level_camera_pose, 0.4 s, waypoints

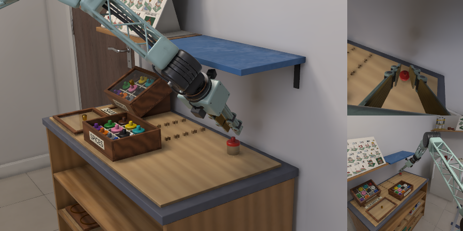R 167 554 1483, 46 70 54, 75 2 -66, 32. Base. Camera 1480, -1 33 95, 100 4 0
R542638621546570554575502434032 B500500500

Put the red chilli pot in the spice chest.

R542644620549570553574500432032
